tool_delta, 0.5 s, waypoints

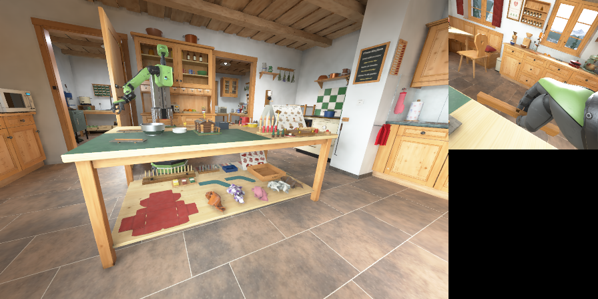R -1002 71 1441, 1 94 -33, -87 -15 -47, 7, tips 15 35 124, 24 57 125, 7 57 125, -10 43 56. Base. Camera 988, 1 27 96, 100 -2 0

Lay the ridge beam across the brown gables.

R497470418495503458493t501514495i498492497m499493497r500499501 B500500500
